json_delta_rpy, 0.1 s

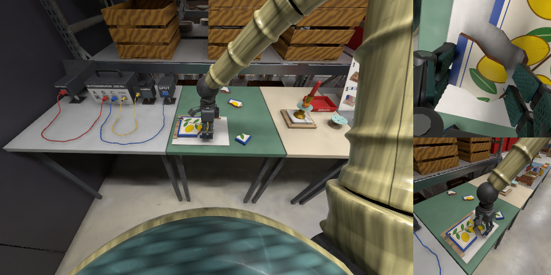R 639 -89 56, 0 0 -100, 99 -17 0, 69. Camera 129 -11 576, 66 -9 -74, -14 -99 0

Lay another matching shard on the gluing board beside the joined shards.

{"arm": {"position": {"x": -0.2, "y": 0.8, "z": -5.1}, "rotation": {"roll": 0.0, "pitch": 0.2, "yaw": 0.2}, "grip": 0.48}}
